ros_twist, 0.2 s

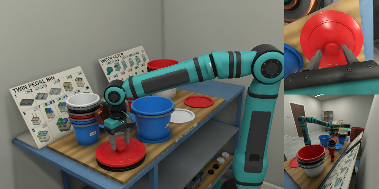R 483 249 81, 0 1 -100, 14 99 1, 62. Camera -248 1043 722, 56 -74 -37, -80 -59 -4

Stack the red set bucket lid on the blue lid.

twist: {linear: {x: 0.001, y: 0.000, z: -0.036}, angular: {x: 0.00, y: 0.00, z: 0.00}}
gripper: {position: 0.062}
